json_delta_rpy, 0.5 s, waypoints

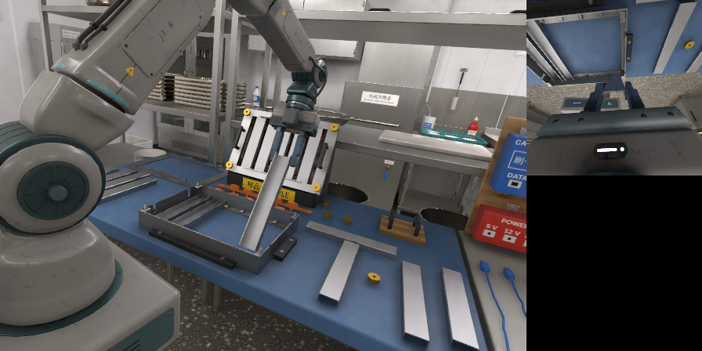R 537 -52 1030, -42 -7 -91, 17 -99 0, 40. Base. Camera -63 -400 1221, 79 53 -32, 58 -81 11

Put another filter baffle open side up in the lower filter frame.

{"arm": {"position": {"x": -18.1, "y": -6.9, "z": -25.5}, "rotation": {"roll": -0.1, "pitch": 0.3, "yaw": 0.0}, "grip": 0.31}}
